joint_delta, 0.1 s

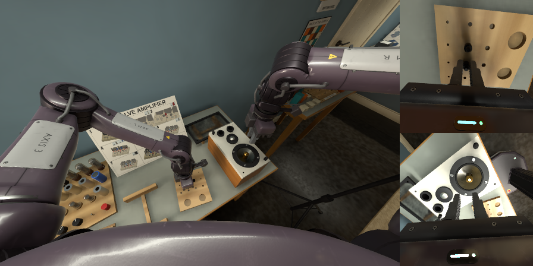R joints 127 45 -122 116 -75 21 66, 433 -200 1092, 0 0 -100, -100 -1 0, 23. L joints 92 17 -127 111 -55 -11 108, 339 62 855, 0 0 -100, -96 -29 0, 13. Torso joints 804. Base. Head 0 52. Camera 131 -1 1508, 61 0 -79, 0 -100 0

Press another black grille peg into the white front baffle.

L506503504507495503503487 B500500500 E499500
